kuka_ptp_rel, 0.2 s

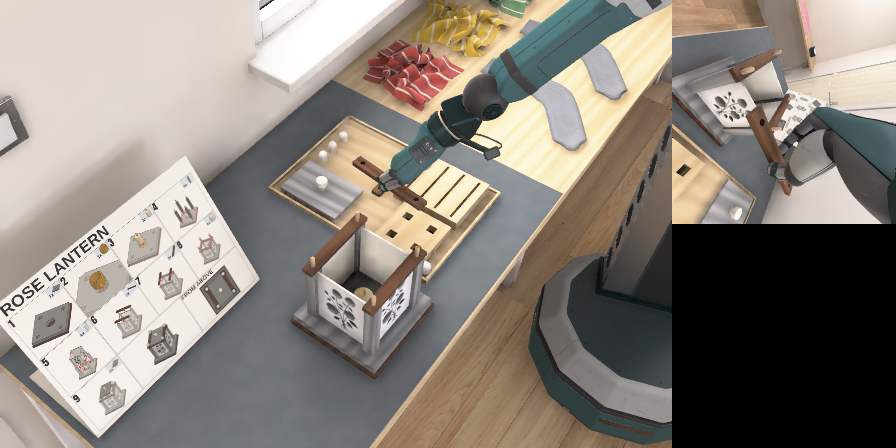R joints 62 60 73 0 -47, 400 -663 235, -25 -48 -84, 90 -44 -2, 9, tips 16 29 124, 15 63 125, 7 44 69. Torso joints 780. Base. Camera 1278 -473 1197, -60 -20 -77, -31 95 -1

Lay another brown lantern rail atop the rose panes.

PTP_REL {A1 -2.98, A2 1.94, A3 -3.86, A4 1.99, A5 -0.24}
GRIP(0.0)
